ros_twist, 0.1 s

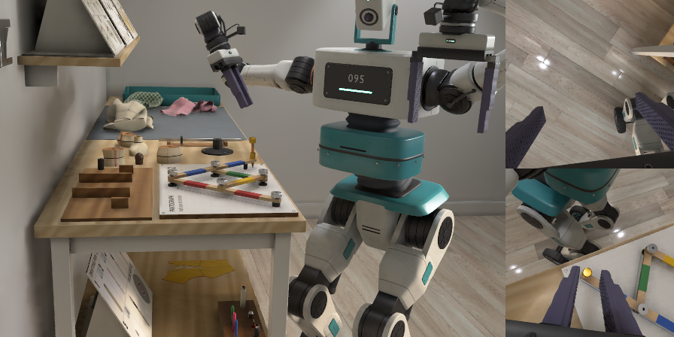R 201 -338 209, -16 47 -87, 94 33 0, 29. L 426 370 273, 0 0 -100, 0 -100 0, 128. Base. Camera 1542 821 452, -74 -62 -24, -65 76 3

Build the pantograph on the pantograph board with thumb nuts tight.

right_twist: {linear: {x: 0.000, y: 0.000, z: 0.011}, angular: {x: 0.00, y: 0.00, z: 0.00}}
right_gripper: {position: 0.029}
left_twist: {linear: {x: 0.000, y: 0.000, z: 0.000}, angular: {x: 0.00, y: 0.00, z: 0.00}}
left_gripper: {position: 0.128}
cmd_vel: {linear: {x: 0.000, y: 0.000}, angular: {z: 0.00}}
